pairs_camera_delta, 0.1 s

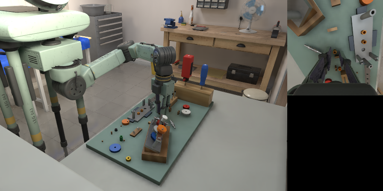R 76 65 894, -1 88 47, -70 -35 63, 23. Base. Camera 1384, 1 -88 -47

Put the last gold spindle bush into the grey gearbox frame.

position x=+0 y=+1 z=+1 rotation rx=+0.0 ry=+0.0 rz=-0.1
